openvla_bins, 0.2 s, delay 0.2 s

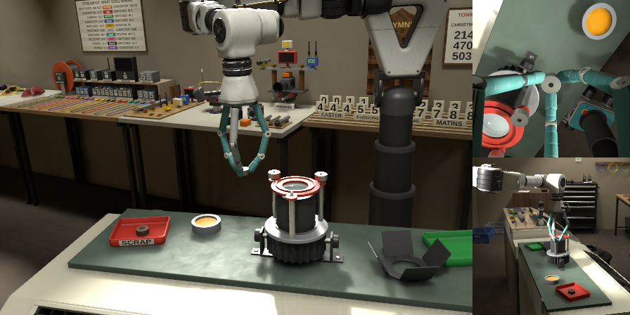R 13 25 956, 5 95 31, 25 -31 92, 18, tips 0 -15 198, 13 8 199, -15 8 199. Base. Camera 1364, -5 -95 -32

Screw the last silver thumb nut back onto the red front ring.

145 131 105 126 101 119 6 128 125 129 132 130 130 125 130 130 128 128 128
